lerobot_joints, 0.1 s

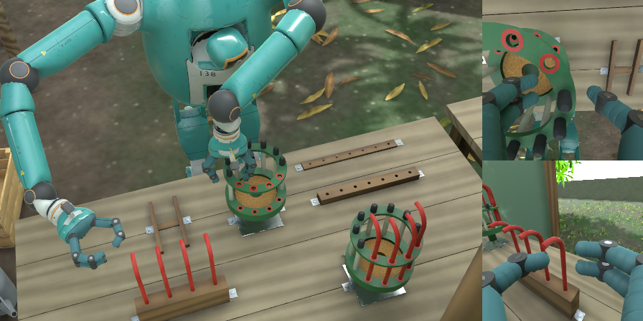R joints 70 79 -86 71 46 39 136, 657 -388 228, 81 58 -10, 59 -81 0, 26, tips 0 -22 130, 12 21 130, -12 21 130. L joints 121 18 -103 63 121 -73 146, 508 -79 205, 0 0 -100, -10 -100 0, 56, tips 0 37 146, 12 -36 146, -12 -36 147. Torso joints 466. Base. Camera 1363 -259 1273, -63 16 -76, 28 96 -4
{"right_j1.pos": 69.6, "right_j2.pos": 79.4, "right_j3.pos": -85.9, "right_j4.pos": 71.3, "right_j5.pos": 46.4, "right_j6.pos": 38.9, "right_j7.pos": 135.6, "right_grip.pos": 21, "right_thumb_x.pos": 0.0, "right_thumb_y.pos": -22.4, "right_thumb_z.pos": 129.6, "right_index_x.pos": 11.5, "right_index_y.pos": 20.9, "right_index_z.pos": 130.3, "right_middle_x.pos": -11.5, "right_middle_y.pos": 20.9, "right_middle_z.pos": 130.3, "left_j1.pos": 121.2, "left_j2.pos": 18.0, "left_j3.pos": -102.9, "left_j4.pos": 62.5, "left_j5.pos": 120.6, "left_j6.pos": -73.4, "left_j7.pos": 146.1, "left_grip.pos": 44, "left_thumb_x.pos": 0.0, "left_thumb_y.pos": 37.3, "left_thumb_z.pos": 145.6, "left_index_x.pos": 11.5, "left_index_y.pos": -35.7, "left_index_z.pos": 146.2, "left_middle_x.pos": -11.5, "left_middle_y.pos": -36.0, "left_middle_z.pos": 146.5, "t1.pos": 466.3, "forward.pos": 0.0, "left.pos": 0.0, "turn_left.pos": 0.0}

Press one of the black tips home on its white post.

{"right_j1.pos": 69.5, "right_j2.pos": 79.3, "right_j3.pos": -85.9, "right_j4.pos": 71.2, "right_j5.pos": 46.4, "right_j6.pos": 38.9, "right_j7.pos": 135.6, "right_grip.pos": 20, "right_thumb_x.pos": 0.0, "right_thumb_y.pos": -22.3, "right_thumb_z.pos": 129.7, "right_index_x.pos": 11.5, "right_index_y.pos": 21.0, "right_index_z.pos": 130.2, "right_middle_x.pos": -11.5, "right_middle_y.pos": 21.0, "right_middle_z.pos": 130.2, "left_j1.pos": 118.2, "left_j2.pos": 16.2, "left_j3.pos": -105.3, "left_j4.pos": 62.4, "left_j5.pos": 119.5, "left_j6.pos": -69.4, "left_j7.pos": 146.2, "left_grip.pos": 45, "left_thumb_x.pos": 0.0, "left_thumb_y.pos": 37.6, "left_thumb_z.pos": 145.7, "left_index_x.pos": 11.5, "left_index_y.pos": -35.9, "left_index_z.pos": 146.2, "left_middle_x.pos": -11.5, "left_middle_y.pos": -36.2, "left_middle_z.pos": 146.5, "t1.pos": 466.8, "forward.pos": 0.0, "left.pos": 0.0, "turn_left.pos": 0.0}
